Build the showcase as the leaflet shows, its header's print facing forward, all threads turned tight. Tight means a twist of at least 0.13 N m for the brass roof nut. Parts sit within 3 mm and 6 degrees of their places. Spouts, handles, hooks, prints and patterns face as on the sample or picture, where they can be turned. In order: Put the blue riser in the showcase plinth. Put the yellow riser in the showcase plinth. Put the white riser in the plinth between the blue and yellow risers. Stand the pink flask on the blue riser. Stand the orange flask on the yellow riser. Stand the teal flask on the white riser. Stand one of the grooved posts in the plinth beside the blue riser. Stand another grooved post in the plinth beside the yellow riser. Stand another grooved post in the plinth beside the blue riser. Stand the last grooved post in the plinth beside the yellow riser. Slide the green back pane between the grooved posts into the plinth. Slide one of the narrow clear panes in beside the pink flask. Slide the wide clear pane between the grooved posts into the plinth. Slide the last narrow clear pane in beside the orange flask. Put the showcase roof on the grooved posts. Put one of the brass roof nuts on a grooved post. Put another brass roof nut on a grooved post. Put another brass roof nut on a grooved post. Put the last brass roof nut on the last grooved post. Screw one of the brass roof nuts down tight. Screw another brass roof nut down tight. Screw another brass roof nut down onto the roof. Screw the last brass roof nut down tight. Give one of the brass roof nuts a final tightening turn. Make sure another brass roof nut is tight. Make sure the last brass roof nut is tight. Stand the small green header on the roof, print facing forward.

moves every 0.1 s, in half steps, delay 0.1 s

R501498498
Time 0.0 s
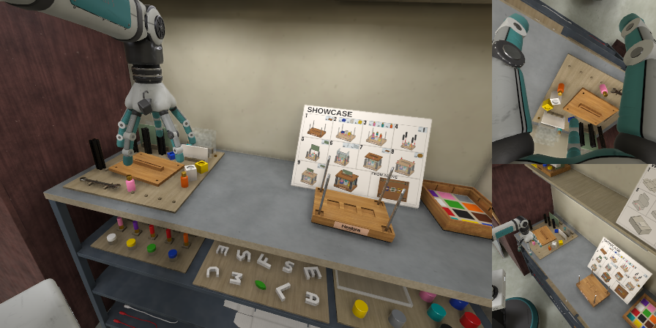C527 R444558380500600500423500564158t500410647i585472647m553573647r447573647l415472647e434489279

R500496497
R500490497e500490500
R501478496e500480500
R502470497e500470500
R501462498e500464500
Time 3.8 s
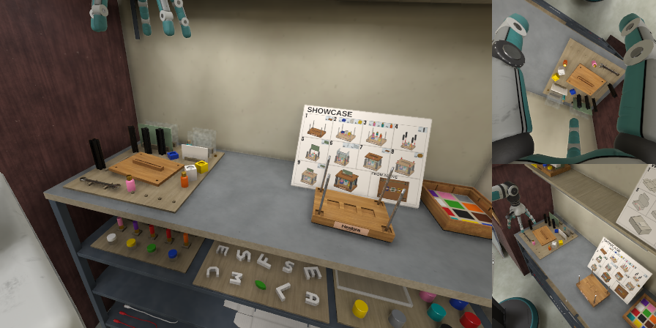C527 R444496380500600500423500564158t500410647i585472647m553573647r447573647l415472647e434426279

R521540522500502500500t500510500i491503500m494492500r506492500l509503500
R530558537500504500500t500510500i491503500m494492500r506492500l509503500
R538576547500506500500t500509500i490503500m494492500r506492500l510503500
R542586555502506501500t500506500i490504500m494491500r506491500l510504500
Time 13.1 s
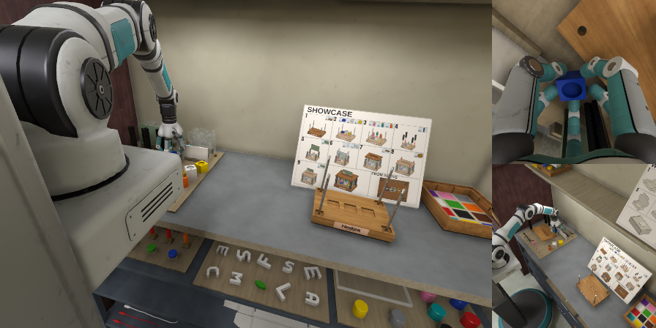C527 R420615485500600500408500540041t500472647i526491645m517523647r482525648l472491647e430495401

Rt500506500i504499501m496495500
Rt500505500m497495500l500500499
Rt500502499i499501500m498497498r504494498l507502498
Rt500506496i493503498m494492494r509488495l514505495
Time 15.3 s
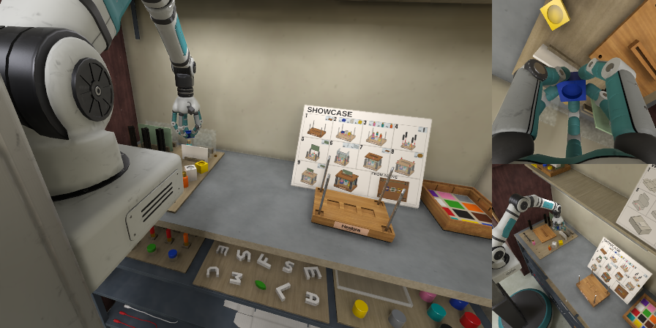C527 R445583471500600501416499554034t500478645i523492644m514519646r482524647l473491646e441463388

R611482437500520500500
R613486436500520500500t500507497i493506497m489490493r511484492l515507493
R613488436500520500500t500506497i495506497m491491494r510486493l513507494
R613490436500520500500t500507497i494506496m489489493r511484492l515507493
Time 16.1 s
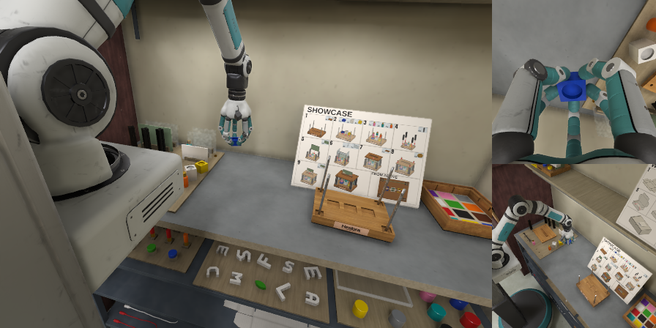C527 R494578445500600501436499577034t500478646i523492644m514519646r482524647l473491646e462450372

R611490437500520500500t500506498i496506498m490491494r510486493l513507494
R611488437500520500500t500507497i494506497m489489493r510484492l515508493
R611488437498520499500t500506498i496506498m490491494r510486493l513507494
R611488437498520499500
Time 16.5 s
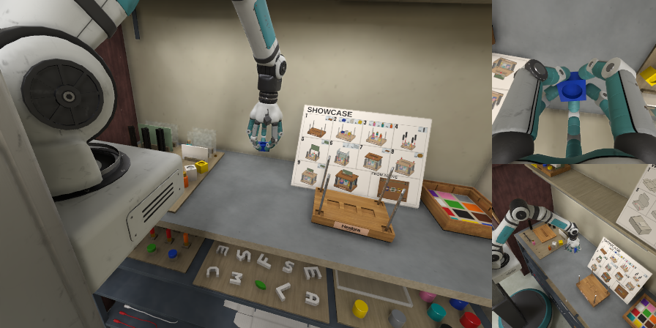C527 R519576431500600502449498586034t500478646i523492644m514519646r482524647l473491646e473449365

R611486437501520498500t500507497i494506497m489489493r511484492l515508493
R611484437501520498500t500506497i496506498m490491494r510485493l513507494
R611482437500520500500i495506497m490490493r510485492l514507493
R610480439500520500500i496506498m490491493l513507494
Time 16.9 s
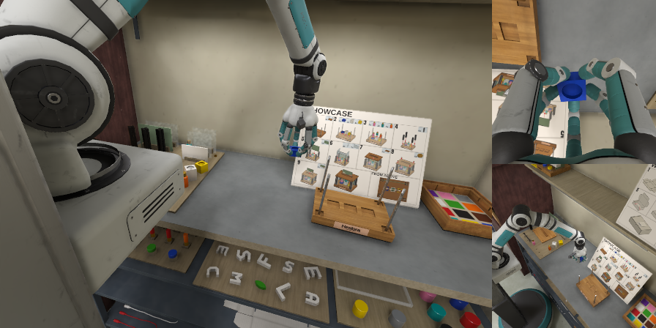C527 R544573418500600502462498593034t500478646i523492644m514519646r482524647l473491646e483451359

R609480438500520500500
R601480442500520497500
R590482446500518497500t499505497
R565486461500512500500
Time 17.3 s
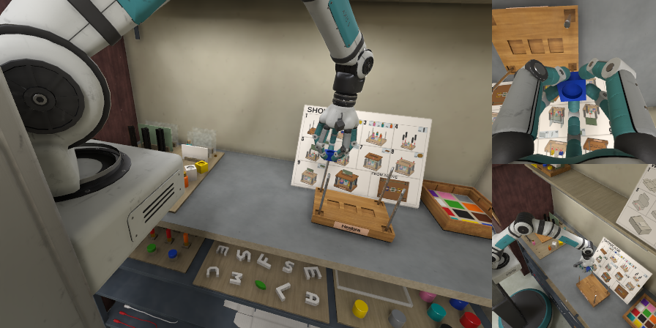C527 R567569406500600502477498597034t500478646i523492645m514519646r482524647l473491646e493455354

R539492474500508500500
R517494487
hold
hold
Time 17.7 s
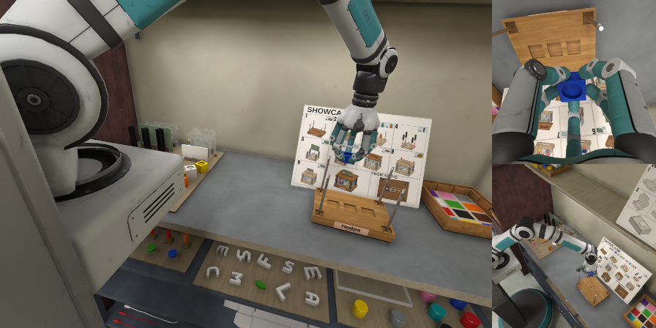C527 R575568401500600502482498598034t500478646i523492645m514519646r482524647l473491646e498458351

hold
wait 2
R496498499
R493498500
hold
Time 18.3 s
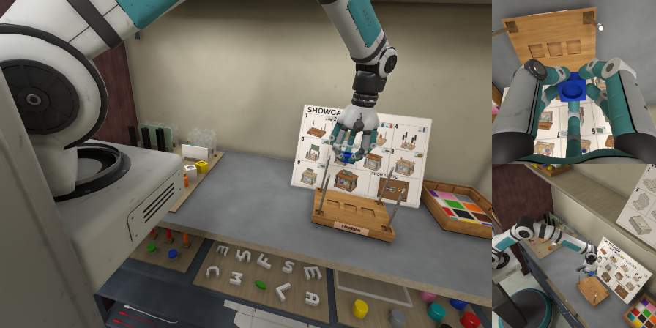C527 R575568401500600502481498598034t500478646i523492645m514519646r482524647l473491646e498458351

hold
hold
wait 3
R498510499499500502500
R498526499498500503500
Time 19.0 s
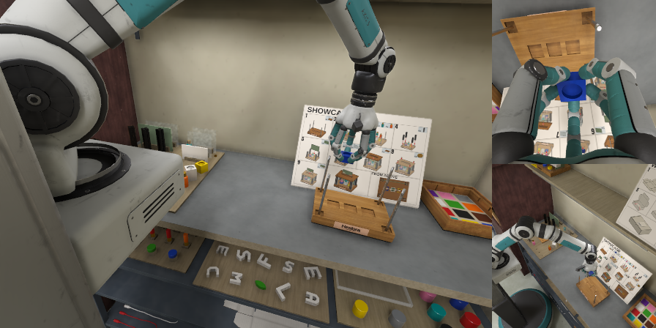C527 R574568401500600502481498598034t500478646i523492645m514519646r482524647l473491646e498458351

R498552499497500505500
R497574498496500509500t499505498l513508494
R497596498
R498606499499500502500
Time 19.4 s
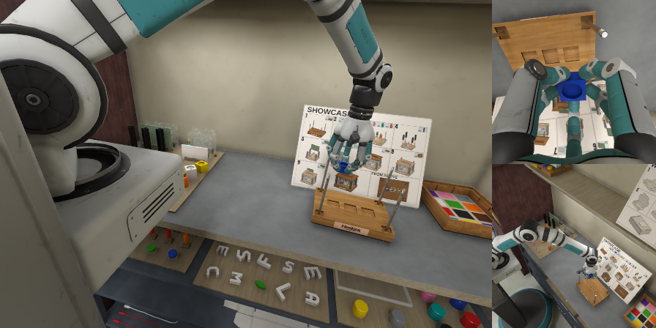C527 R574579401496600500481500598034t500478646i523492645m514519646r482524647l473491646e502465354

R498600499t499505498m489490493r511484492l514509493
R498586499t499507497i494507496m488489492r512483490l516509492
R498560499t499508496i492508495m487487490r513482489l517510491
R497534498t499509496i491508495r513482490l518510491
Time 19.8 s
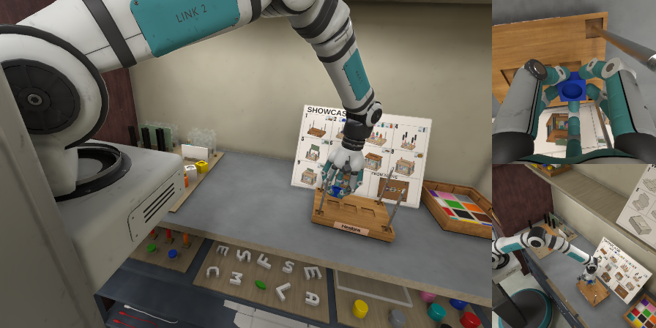C527 R574601401494600499481500598034t500478646i523492644m514519646r482524647l473491646e508478358

R497512498t499506497i494507497m488489492r511485492l516509492
Rt499504498i498506498m490491493r509487493l512508494
R497498500m490491494l513508494
Rr510486493
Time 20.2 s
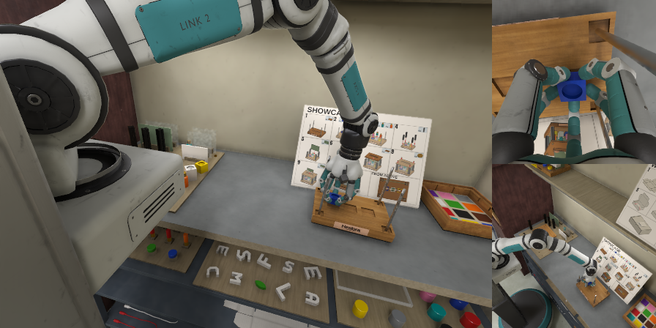C527 R574606401495600499481500598034t500478646i523492644m514519646r482524647l473492646e509481359

Rr511484492
hold
R497498498
R497502498501498498500t499504498r510485492
R497504498
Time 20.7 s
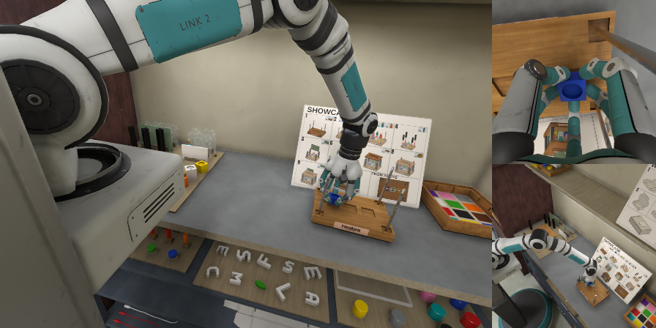C527 R574606401495600499481500598034t500478646i524492644m514519646r483524647l473492646e509481359

R497504498
R497504498
R498504499
R498504499
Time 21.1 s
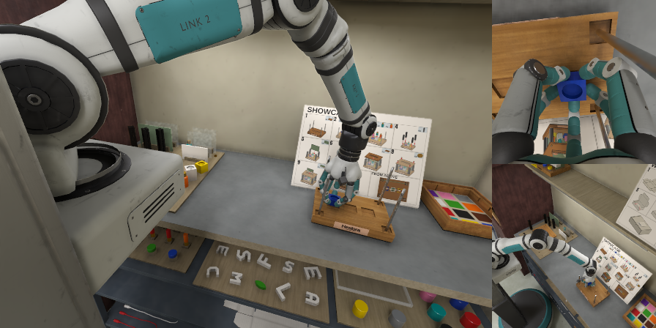C527 R574608401495600499481500598034t500478646i524492644m514519646r483524647l473492646e509481359

R498502499
R500498500
R503498500
R504500501
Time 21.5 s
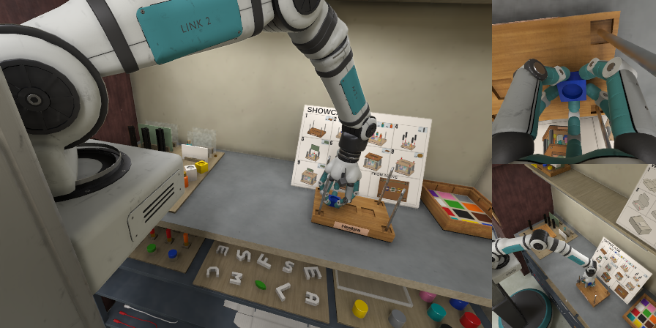C527 R574609401495600499481500598034t500478646i524492644m514519646r483524647l473492646e510482359

hold
R500498500500500497500t499505498i496506498m488490493r511483491l514509493
R500498500502500494500t499506497i494507497m487489491r512482490l515509492
R498500499503500492500t499508496i492507496m486488490r513481489l517510491
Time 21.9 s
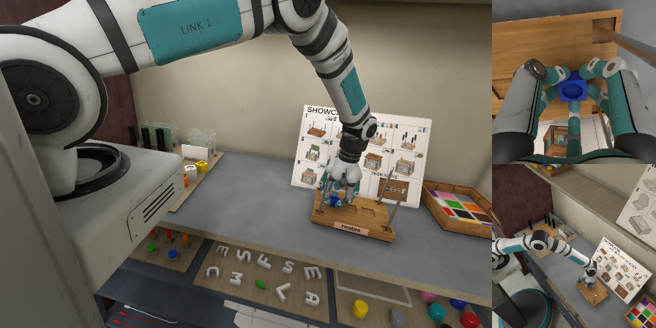C527 R575609401495600499481500598034t500477646i524492644m514519646r483524646l474492646e510483359

R497500498503500492500i491508496m485487490r512482490l518510491
R497502498503500492500t499508496
R495502497503500495500t499504499i498506499m489492494r508487494l511508495
R495500497502500497500t499503499
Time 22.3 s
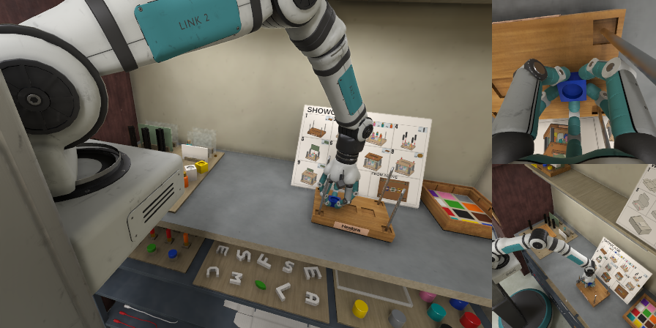C527 R575610401501600501481499598034t500478645i523492644m514519646r483524646l474492646e509480359

Rr509486493l512508494
Rt499504498m489491493r510484491l513508493
hold
hold
Rt500502499i498503499m494495497r505492497l507504497
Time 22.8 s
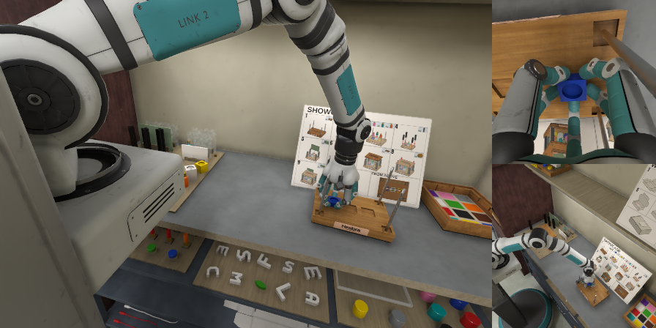C527 R574610401502600502480498598034t500478646i524492645m514519646r483524647l473492646e508479359

Rt500500501i499500500m500500501r500500501l500500501
Rt500499500i501500500m500501500l499500500
Rm500501500r500500499
Rt500499499i502500500m500501499r500500499l500500499
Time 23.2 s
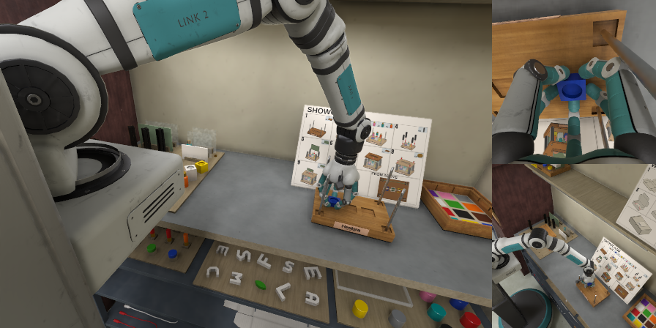C527 R574610401502600502480498598037t500476646i524491645m515520647r481526648l472491647e508479359

Rt500499500i502500500m501501500r499501499l499500500
Rt500494500i506499500m503505500r497504500l495499500
Rt500487501i510498501m507510500r495507500l491498500
Rt500486501m508511500r496505500l491497500
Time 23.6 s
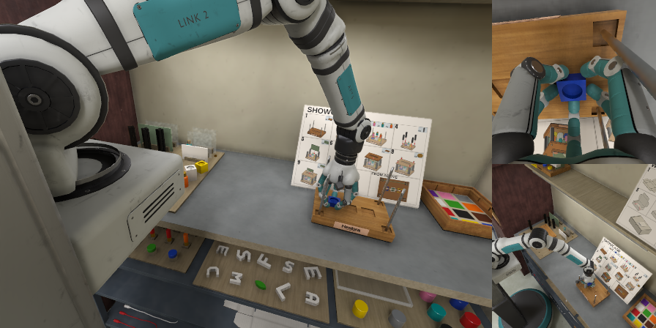C527 R574610401502600502480498598043t500473646i528491645m516522646r480528647l470490647e508479359

Rt500488500r499502499
Rt500491500i503499501m502502500r501499499l500499499
Rt500497500i501499501l502500500
Rt500501500i499500500r501498499l503501499
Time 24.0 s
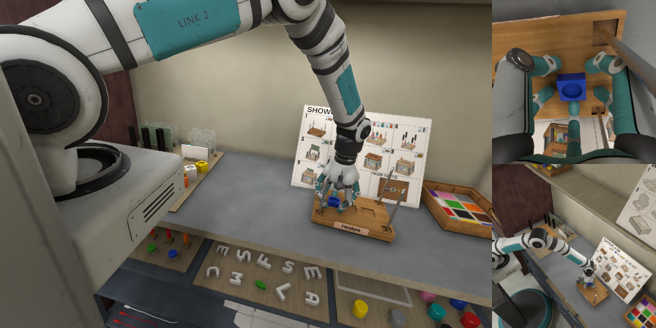C527 R574610401502600502481499598062t500459646i534490645m522531646r478531646l463488646e508479359

Rt500508498i493502498m495493497r505492497l509503497
R498500499t500512497i486504495m491488495r509487495l515505494
Rt500513496i485504494m490486494r510487494l516505494
Rt500510498i488503496m492490496r508489496l512504496
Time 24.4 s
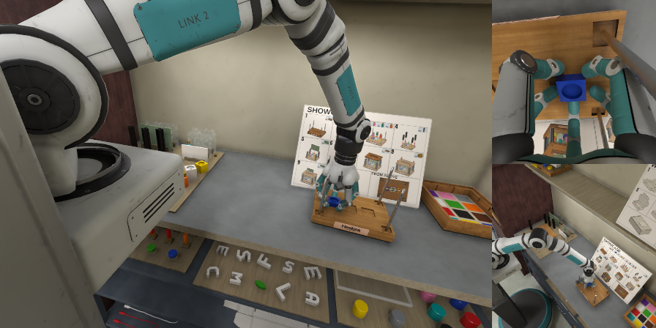C527 R574610401502600502481499598043t500469644i526492643m516522643r483524644l473491643e508480359

Rt500494504i509497504m506509505r496505504l492498504
Rt500490504i511497504m508512505r494507504l490498504
Ri512497504m508513505r494507503l489498504
Rt500495501m503504501r497503500l495499501
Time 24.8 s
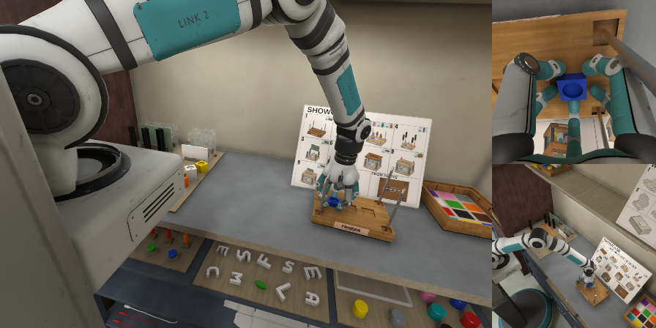C527 R574610401502600502480498598052t500467646i531490646m520528646r480528647l467489646e508479359

Ri508498503r500500499l500500499
Rt500500501i507499502l502500499
R496494499t500501500m499499500r501499500
R496480499l501500500
R498452499i504499501
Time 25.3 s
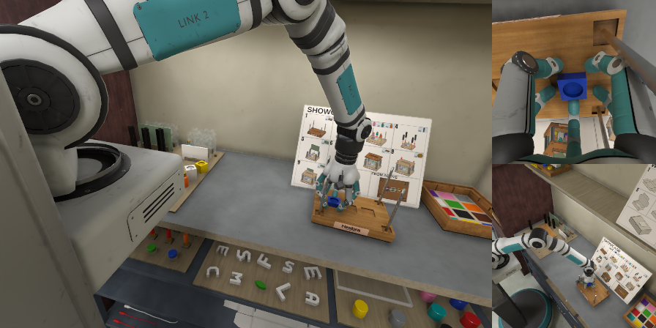C527 R574609401502600502481499598056t500464647i536489647m522530647r478529646l466489646e508479359

R498420499i499500499
R497394498i496500499
R493380500500502500500i495500499
R475382507500514500500i495500499
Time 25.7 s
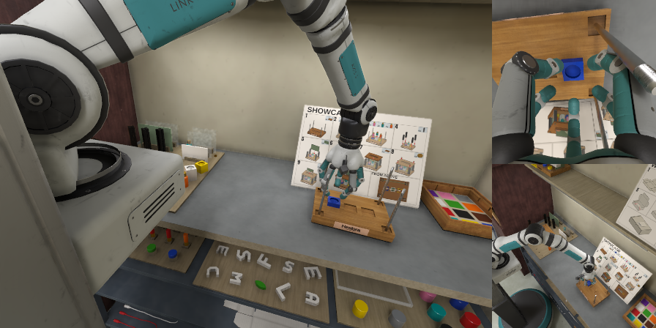C527 R574597401502600502481498598055t500465647i538489648m521529647r479529647l466489646e504469356

R447394519500530503500i497500499
R419420531500546503500i499501499
R398450540500558503500
R386478546500566503500i501500500
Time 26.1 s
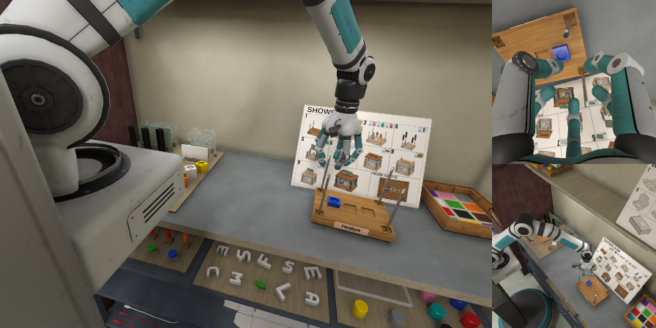C527 R564572405502600502502498600055t500465647i533489646m521529647r479529647l466489646e493454353

R383496547500568503500
R383506544500568503500
R383508544500570503500
R384510545500570503500
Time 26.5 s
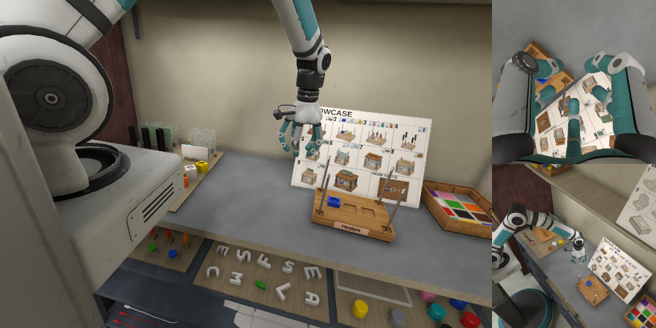C527 R539570415502600501550498587055t500465647i534489646m521529647r479529647l466489646e480447356

R384512545502568501500
R384510545502568501500
R386508549500570503500
R388506553500570503500
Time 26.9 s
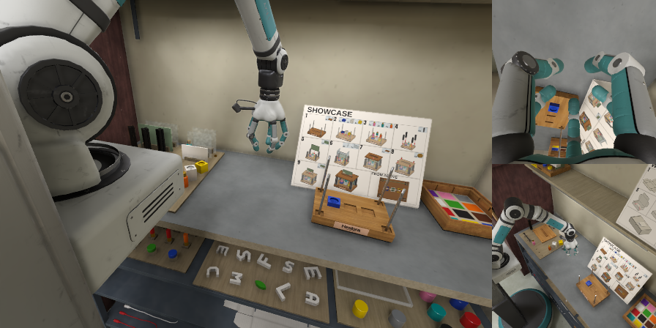C527 R513573425502600501586498551055t500465647i534489646m521529647r479529647l466489646e469444360

R392504558502570501500
R394500562502570501500
R395498565502570504500
R395498565502570504500
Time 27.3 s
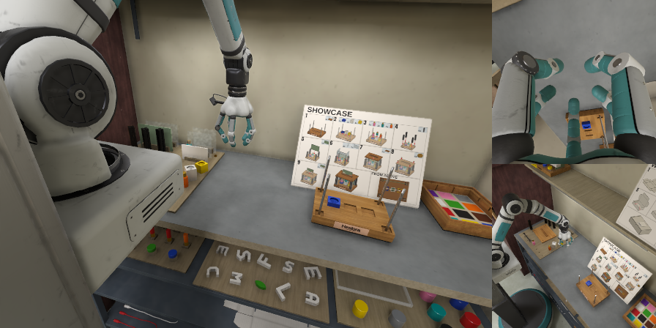C527 R489574438502600500600498501055t500465647i534489646m521529647r479529647l466489646e460444366

R396496566502570501500
R402500561500566500500
R414504554502558501500
R438510539500542503500
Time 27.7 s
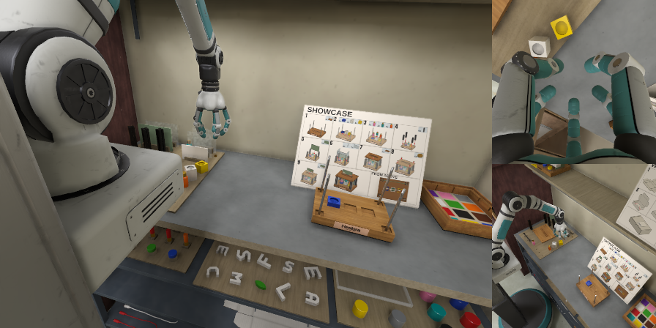C527 R469574451501600500590499457055t500465647i534489646m521529647r479529647l466489646e451448373

R468516521500524503500
R491516506502510501500
R500508497
hold
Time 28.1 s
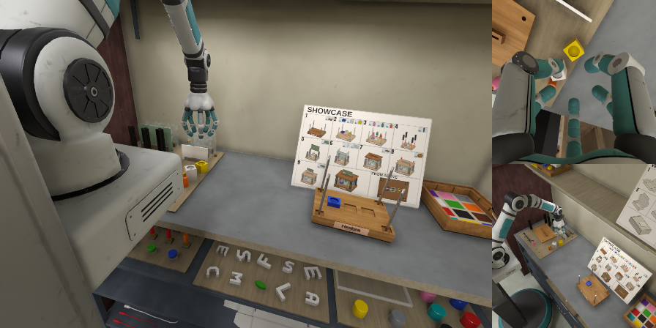C527 R457577458500600499575499434055t500465647i534489646m521529647r479529647l466489646e447452378

hold
hold
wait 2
R505498496
R507498497
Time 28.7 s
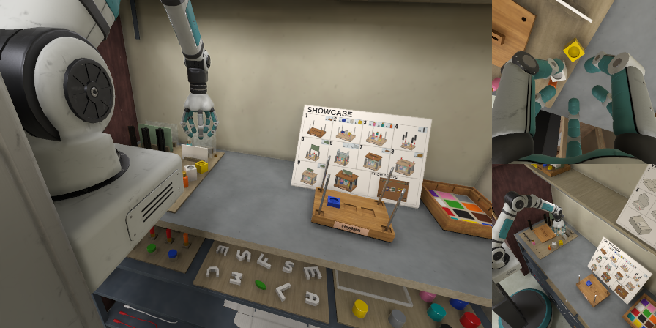C527 R457577458500600500575500434055t500465647i534489646m521529647r479529647l466489646e447452378

hold
hold
hold
R501510496
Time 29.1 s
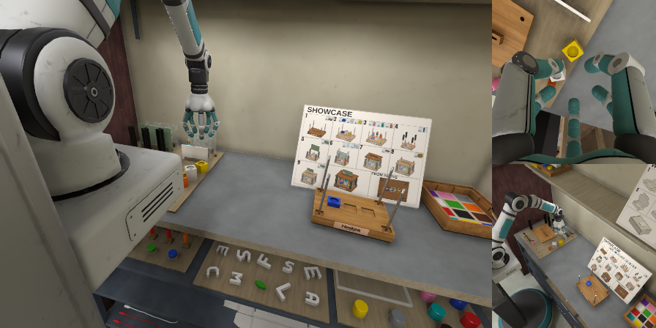C527 R458577458500600500575500434055t500465647i534489646m521529647r479529647l466489646e448452378

R501528496
R501554498
R501576498500498500500
R500590497
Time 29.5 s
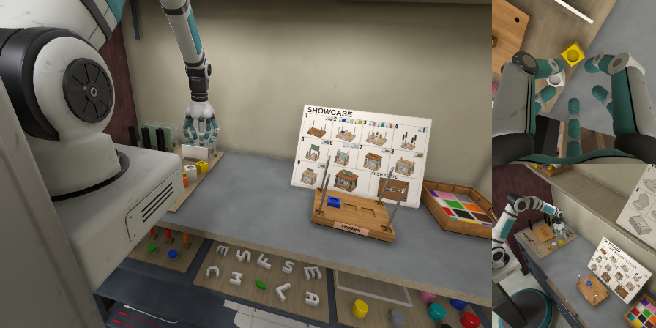C527 R458586458500600500575500434055t500465647i534489646m521529647r479529647l466489646e448455381

R500594497
R501582498
R502566497
R502544497
